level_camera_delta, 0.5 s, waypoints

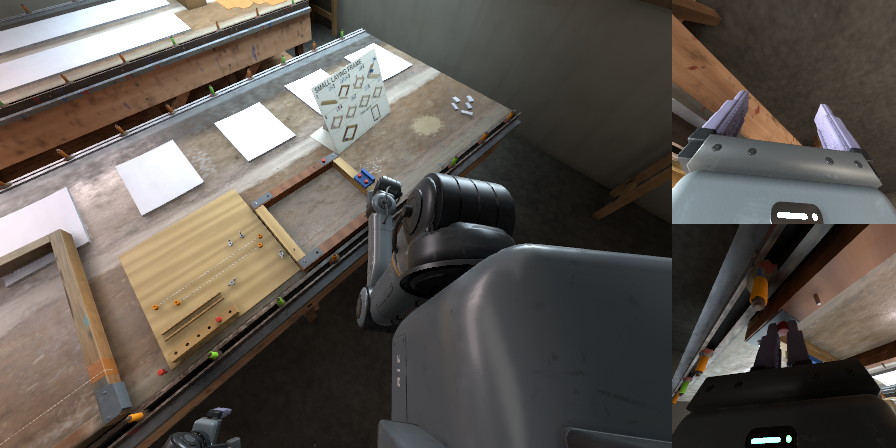R 154 811 546, -2 94 34, -100 0 -6, 14. L -316 870 -157, 0 100 0, -12 0 -99, 94. Base. Head -83 60. Camera 1654, 0 87 50, 100 0 0

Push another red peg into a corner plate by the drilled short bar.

R500504500500501500515 L500500500 B500500500
